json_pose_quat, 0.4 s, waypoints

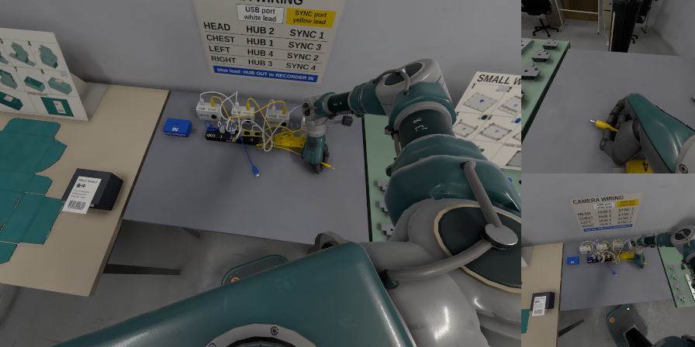R 390 -356 -1, -21 -44 -87, -69 70 -19, 0, tips 18 35 106, 19 57 107, 7 43 67, -9 40 59, -21 40 54. Base. Head -18 65. Camera 110 -23 742, 39 -13 -91, -31 -95 0
{"arm": {"position": [0.390, -0.356, -0.001], "rotation": [0.182, 0.347, -0.904, 0.173], "gripper": 0.000, "thumb": [0.018, 0.035, 0.106], "index": [0.019, 0.057, 0.107], "middle": [0.007, 0.043, 0.067], "ring": [-0.009, 0.040, 0.059], "little": [-0.021, 0.040, 0.054]}, "base": [0.000, 0.000, 0.000], "head": [-0.316, 1.142]}

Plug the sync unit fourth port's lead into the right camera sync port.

{"arm": {"position": [0.391, -0.356, 0.007], "rotation": [0.181, 0.346, -0.904, 0.174], "gripper": 0.001, "thumb": [0.020, 0.052, 0.096], "index": [0.022, 0.041, 0.098], "middle": [0.007, 0.044, 0.064], "ring": [-0.010, 0.042, 0.057], "little": [-0.021, 0.041, 0.052]}}
